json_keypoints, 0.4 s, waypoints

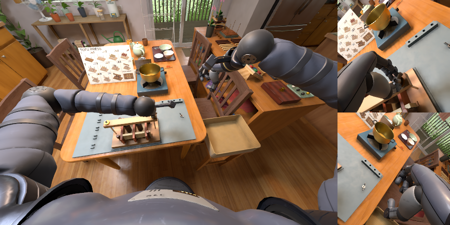R 518 -119 378, 0 0 -100, 90 43 0, 22, tips 17 21 106, 17 73 108, 6 44 74, -10 40 66, -21 39 60. L 471 122 200, 0 1 -100, -97 -23 0, 9, tips 15 -33 125, 23 -57 125, 6 -57 125, -10 -43 56, -22 -42 51. Base. Camera 124 6 700, 59 5 -81, 8 -100 0
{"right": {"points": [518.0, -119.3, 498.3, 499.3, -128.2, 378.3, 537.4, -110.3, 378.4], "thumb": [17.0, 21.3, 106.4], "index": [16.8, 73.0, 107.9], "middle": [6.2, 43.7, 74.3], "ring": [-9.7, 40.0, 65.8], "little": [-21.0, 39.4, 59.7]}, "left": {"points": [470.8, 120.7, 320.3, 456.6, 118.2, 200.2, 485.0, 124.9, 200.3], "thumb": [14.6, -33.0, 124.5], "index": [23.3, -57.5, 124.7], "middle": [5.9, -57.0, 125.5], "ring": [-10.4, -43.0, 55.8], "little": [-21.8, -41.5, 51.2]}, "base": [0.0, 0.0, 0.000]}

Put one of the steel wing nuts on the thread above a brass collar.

{"right": {"points": [517.9, -119.3, 498.3, 499.2, -128.3, 378.3, 537.5, -110.2, 378.4], "thumb": [16.7, 20.5, 106.8], "index": [16.3, 73.6, 108.0], "middle": [6.2, 43.7, 74.4], "ring": [-9.7, 40.0, 65.7], "little": [-21.1, 39.4, 59.0]}, "left": {"points": [470.8, 120.2, 319.3, 460.4, 123.7, 199.4, 479.9, 118.9, 199.2], "thumb": [14.2, -45.6, 120.9], "index": [22.3, -52.7, 123.1], "middle": [5.9, -50.1, 122.5], "ring": [-10.6, -43.4, 55.5], "little": [-21.4, -41.5, 51.2]}}
